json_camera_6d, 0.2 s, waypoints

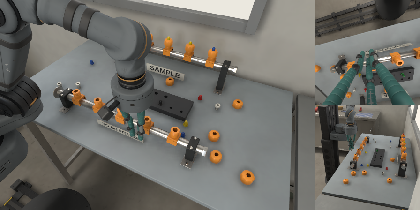R -58 82 604, 0 70 71, -100 3 -3, 18. Base. Camera 600, 1 -70 -71
{"arm": {"position": [-0.058, 0.082, 0.604], "rotation": [0.038, 0.714, -0.699, -0.999, 0.026, -0.028], "gripper": 0.018}, "base": [0.000, 0.000, 0.000]}

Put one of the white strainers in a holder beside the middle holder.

{"arm": {"position": [-0.048, 0.044, 0.598], "rotation": [0.044, 0.717, -0.696, -0.999, 0.032, -0.030], "gripper": 0.016}, "base": [0.000, 0.000, 0.000]}
